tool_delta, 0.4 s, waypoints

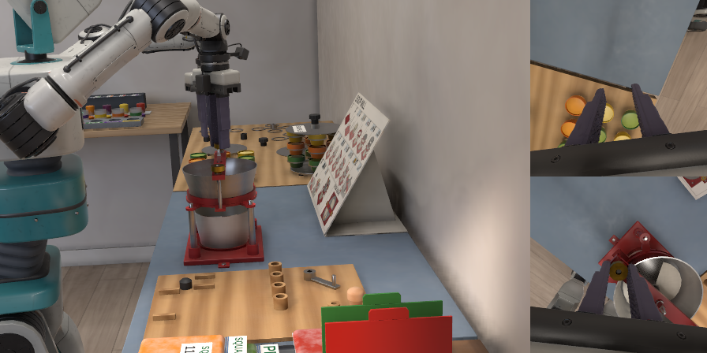R -119 351 1651, 0 100 0, 59 0 -81, 26. L -160 393 1993, 1 100 0, -89 1 -45, 40. Base. Camera 571, -1 26 97, 100 4 0

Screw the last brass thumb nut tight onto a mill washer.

R500500503500500604474 L500499500 B500500500
